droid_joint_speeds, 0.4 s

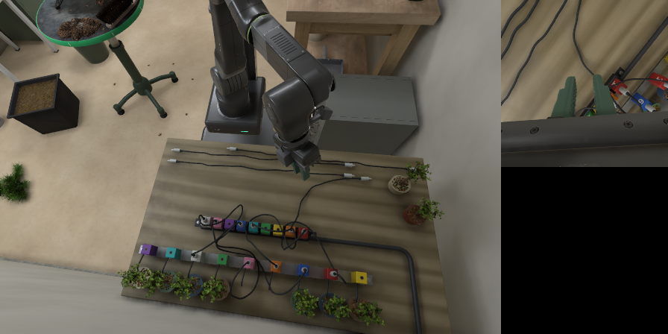R joints -37 21 68 5 73 82, 521 283 134, 21 25 -95, 69 65 32, 20. Torso joints 254. Base. Camera 784 221 740, -40 -11 -91, -11 99 -7

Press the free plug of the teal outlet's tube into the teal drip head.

[0.06, 0.05, -0.07, 0.72, 0.00, 0.67, 0.82, 0.000, 0.000, 0.000, 0.000]
